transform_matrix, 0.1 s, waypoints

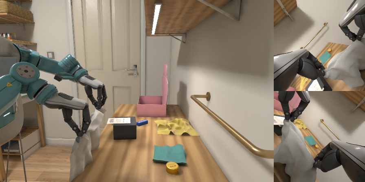R 504 -74 159, 19 4 -98, 96 20 19, 0, tips 16 36 124, 21 49 125, 4 44 124. L 507 110 189, 19 -4 -98, -96 21 -19, 0, tips 15 -38 125, 22 -50 126, 4 -46 125. Base. Camera 704 -545 378, -6 98 -19, 100 6 0
right matrix: -0.201 0.961 0.191 0.504 0.980 0.198 0.036 -0.074 -0.003 0.194 -0.981 0.159; gripper: 0.000; thumb: 0.016 0.036 0.124; index: 0.021 0.049 0.125; middle: 0.004 0.044 0.124
left matrix: -0.215 -0.958 0.191 0.507 -0.977 0.212 -0.037 0.110 -0.005 -0.195 -0.981 0.189; gripper: 0.000; thumb: 0.015 -0.038 0.125; index: 0.022 -0.050 0.126; middle: 0.004 -0.046 0.125
base: 0.000 0.000 0.000

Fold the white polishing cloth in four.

right matrix: -0.201 0.953 0.226 0.532 0.980 0.197 0.042 -0.074 -0.004 0.230 -0.973 0.135; thumb: 0.021 0.077 0.102; index: 0.018 0.024 0.111; middle: 0.005 0.033 0.116
left matrix: -0.208 -0.963 0.172 0.534 -0.978 0.206 -0.033 0.110 -0.004 -0.175 -0.984 0.166; thumb: 0.021 -0.079 0.102; index: 0.018 -0.023 0.111; middle: 0.005 -0.033 0.117
